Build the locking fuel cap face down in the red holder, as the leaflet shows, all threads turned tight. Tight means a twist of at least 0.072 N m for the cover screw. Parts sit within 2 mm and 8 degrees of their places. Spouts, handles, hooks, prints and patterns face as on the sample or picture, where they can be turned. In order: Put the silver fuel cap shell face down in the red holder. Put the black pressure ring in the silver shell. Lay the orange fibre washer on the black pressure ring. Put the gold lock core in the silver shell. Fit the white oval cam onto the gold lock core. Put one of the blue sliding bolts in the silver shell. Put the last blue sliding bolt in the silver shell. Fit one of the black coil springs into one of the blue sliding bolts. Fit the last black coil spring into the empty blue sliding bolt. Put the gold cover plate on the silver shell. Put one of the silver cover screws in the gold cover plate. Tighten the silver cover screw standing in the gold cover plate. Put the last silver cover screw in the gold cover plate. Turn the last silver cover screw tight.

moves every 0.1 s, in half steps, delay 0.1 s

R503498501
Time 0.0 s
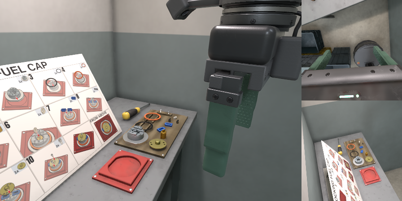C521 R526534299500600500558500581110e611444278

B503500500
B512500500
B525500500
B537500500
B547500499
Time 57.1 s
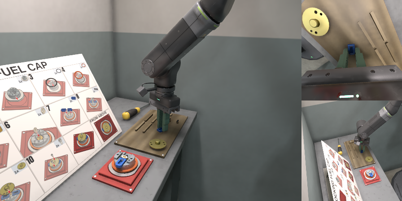C521 R513587401500600499441500580017e550457356

R500466494502496499500
R489450476502488499500
R476442456500480500500
R466454436500474500500
R459472422500472500500
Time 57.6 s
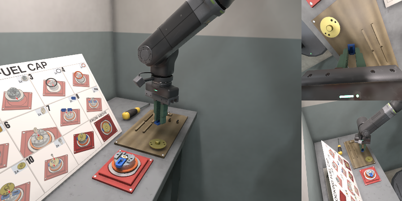C521 R509576395500600500432500573017e553451350

R455488417500472500500
R454496415498474501500
R454498415498474501500
R455500417500474500500
R457504418501474502500
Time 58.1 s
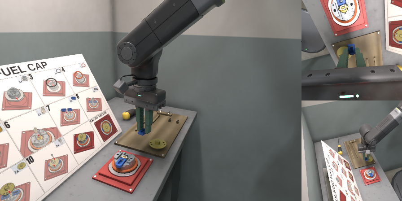C521 R496574371500600500415500553017e550449336

R459508423499474503500
R473514448498482501500
R488520475500490500500
R496512491
R501502497498498501500
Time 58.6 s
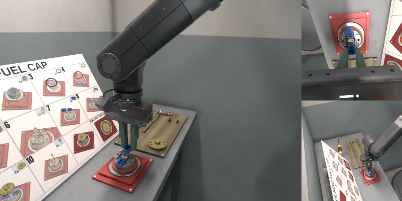C521 R488577357500600500408500538017e545451328

hold
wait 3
R503498501
R503498503
hold
hold
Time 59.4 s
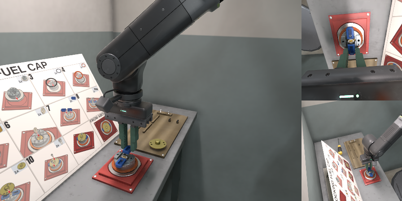C521 R488578357500600500407500537017e544451328

hold
R502504499
R502508499
R502510499
R502510499
R503510501
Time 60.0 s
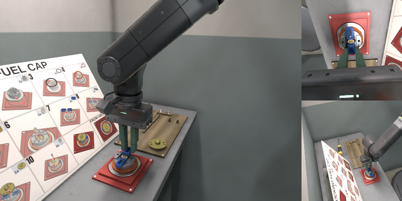C521 R488579357500600500407500537017e543452328

R503508501
hold
R502500499
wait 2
R502500499500498500503
hold
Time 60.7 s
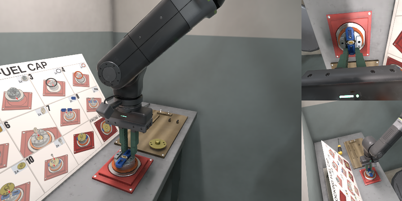C521 R488581357500600500407500537017e542453329

R502490499
R503472501
R512460521
R532464554
R544476580500502500500
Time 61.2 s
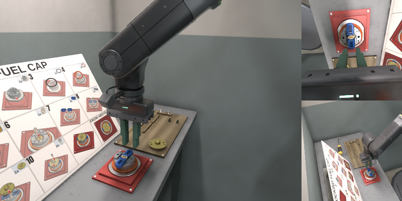C521 R490575361500600500407500536020e545450329

R548488591
R551496592502500499492
R552498594
R551498592
R551498592
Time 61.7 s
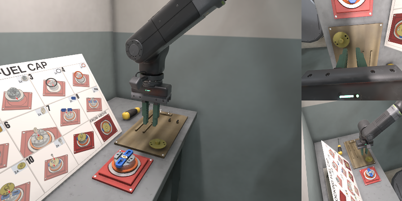C521 R502573383500600500407500537020e552449341

R551500592
R551500592500502500500
R550506590
R547512589
R538520571
